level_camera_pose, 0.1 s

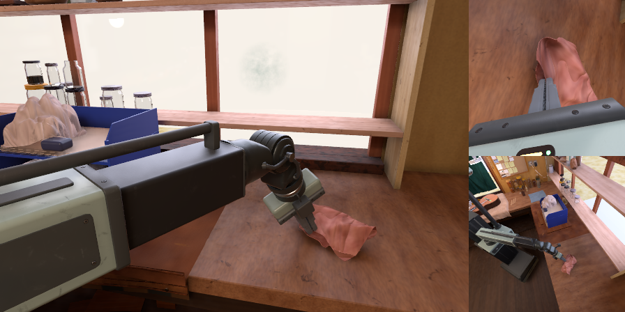R 164 391 613, 41 83 39, 82 -52 24, 2. Camera 425, 0 34 94, 100 1 0
R541598403541583539582448524002

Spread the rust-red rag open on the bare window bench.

R541598403541583539582448524022
